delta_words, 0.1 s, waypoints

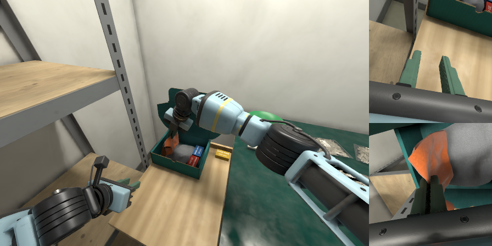R -59 405 460, -34 93 13, 86 36 -37, 3. L -176 424 241, 21 70 68, 96 0 -29, 30. Base. Head -8 36. Camera 525, 0 59 81, 100 0 0

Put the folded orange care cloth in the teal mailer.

R right 24 down 18 near 9 tipnear 1 close 3 L right 0 B500500500 E503501
